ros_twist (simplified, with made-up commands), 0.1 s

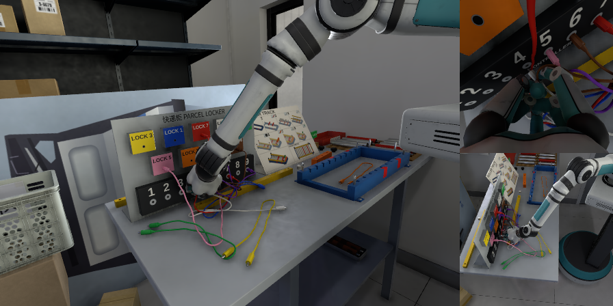R 556 570 59, 76 8 -64, -58 -35 -73, 24, tips 0 16 123, 11 -3 146, -15 -20 76, 12 -15 98, -11 3 145. Base. Camera -194 640 386, 94 -23 -27, -25 -97 -7

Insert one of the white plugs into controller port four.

twist: {linear: {x: 0.025, y: 0.006, z: 0.002}, angular: {x: 0.00, y: 0.00, z: 0.00}}
gripper: {position: 0.031}
thumb: {thumb_x: 0.000, thumb_y: 0.000, thumb_z: 0.000}
index: {index_x: 0.000, index_y: 0.000, index_z: 0.000}
middle: {middle_x: 0.000, middle_y: 0.000, middle_z: 0.000}
ring: {ring_x: 0.000, ring_y: 0.000, ring_z: 0.000}
little: {little_x: 0.000, little_y: 0.000, little_z: 0.000}
cmd_vel: {linear: {x: 0.000, y: 0.000}, angular: {z: 0.00}}
